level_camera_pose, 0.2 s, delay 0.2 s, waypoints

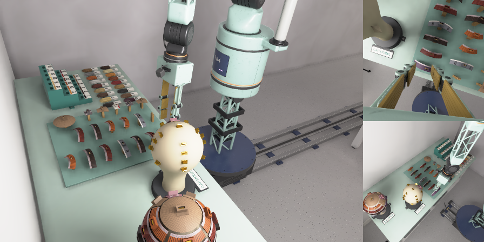R -1 652 918, -6 99 -12, -64 5 76, 52. Camera 788, 5 59 81, 100 -8 0
R500663479494599488436505576052

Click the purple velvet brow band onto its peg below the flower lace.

R500672483500600500450500586052
